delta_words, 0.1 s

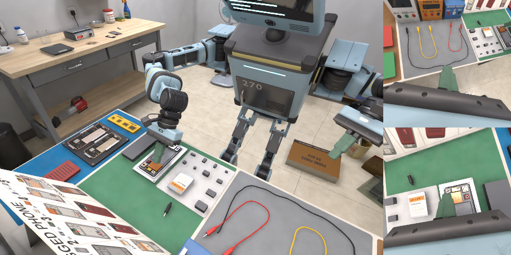R -118 535 478, -29 86 -41, -82 0 57, 0. L 377 410 381, -55 77 -32, -50 1 87, 0. Base. Camera 1452, 0 64 77, 100 0 0

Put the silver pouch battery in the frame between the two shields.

R right 43 near 32 tipaway 0 open 38 L down 1
